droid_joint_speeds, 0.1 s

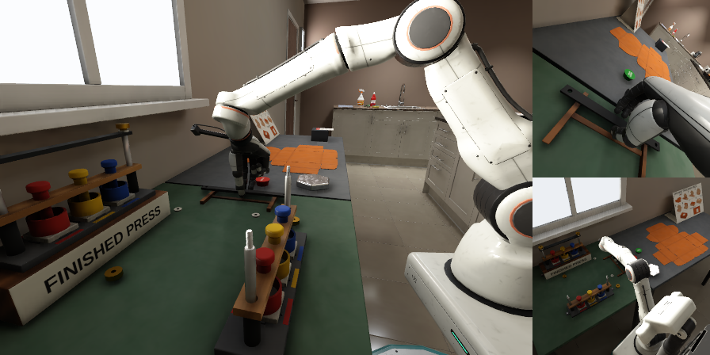R joints 19 29 86 -63 77 78, 615 -333 28, 0 0 -100, -20 -98 0, 30, tips 22 41 176, 33 93 178, 9 93 177, -14 57 94, -30 55 85. Torso joints 411. Base. Camera 509 453 337, 4 -94 -33, -100 -4 0

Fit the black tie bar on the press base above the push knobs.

[0.00, 0.00, 0.00, 0.00, 0.00, 0.00, 0.84, 0.000, 0.000, 0.000, 0.000, 0.000, 0.000, 0.000, 0.000, 0.000, 0.000, 0.000, 0.000, 0.000, 0.000, 0.000, 0.000, 0.000, 0.000, 0.00]
